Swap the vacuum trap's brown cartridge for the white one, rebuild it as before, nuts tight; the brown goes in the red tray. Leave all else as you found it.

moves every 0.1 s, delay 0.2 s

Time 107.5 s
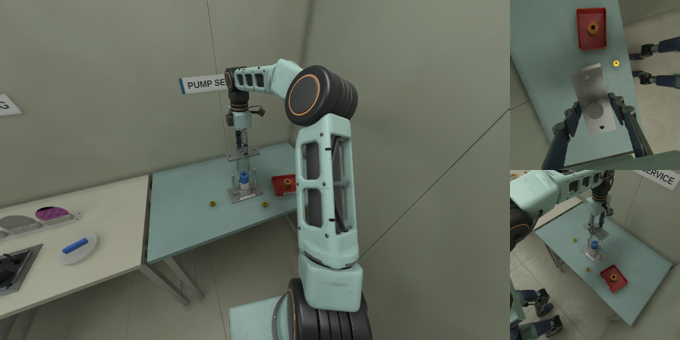C541 R485607401500600500537500407061e528527324

hold
hold
hold
hold
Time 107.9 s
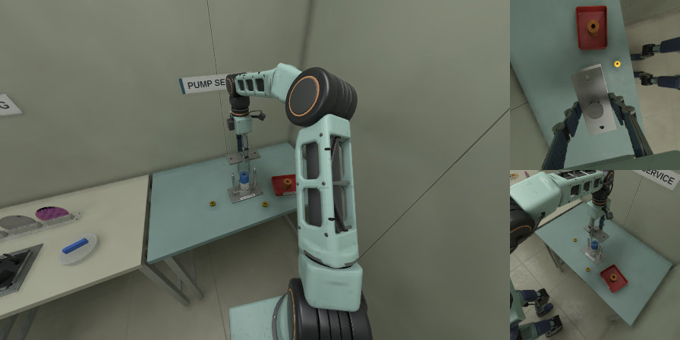C541 R486610401500600500537500407061e528527325

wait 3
R500503499
R500509498
R500513499
R500514500
R500520500
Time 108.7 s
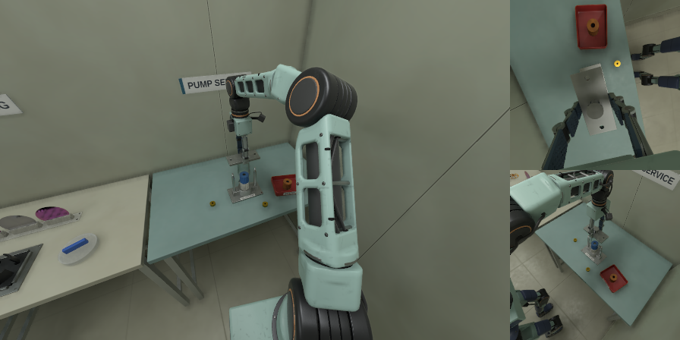C541 R485612401500600500537500407061e528527325

R500525499e504508508
R500526499e504508508
R500520500
R500513499
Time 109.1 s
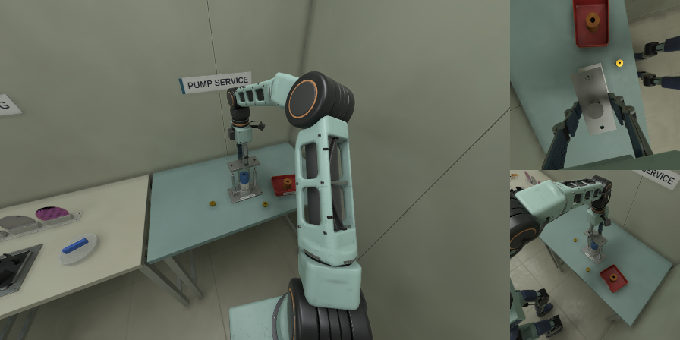C541 R485621401500600500537500407061e529530328

R500508499
R500505499
R500505500
R500502500
